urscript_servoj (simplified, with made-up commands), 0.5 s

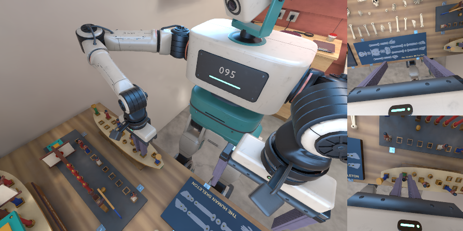R joints 97 44 -106 123 -92 80 79, 364 -167 90, 0 -3 -100, 0 -100 3, 18. L joints 106 48 -82 117 -71 103 -108, 370 190 266, 0 0 -100, 0 -100 0, 128. Torso joints 330. Base. Camera 560 134 644, -55 -42 -72, -63 78 3
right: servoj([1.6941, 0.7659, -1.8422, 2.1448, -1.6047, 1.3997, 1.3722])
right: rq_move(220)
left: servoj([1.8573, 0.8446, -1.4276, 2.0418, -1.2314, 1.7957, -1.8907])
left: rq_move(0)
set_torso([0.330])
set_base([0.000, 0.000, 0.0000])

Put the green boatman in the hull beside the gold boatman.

right: servoj([1.6922, 0.7656, -1.8434, 2.1442, -1.6068, 1.3982, 1.3721])
right: rq_move(198)
set_base([0.000, 0.000, -0.0002])
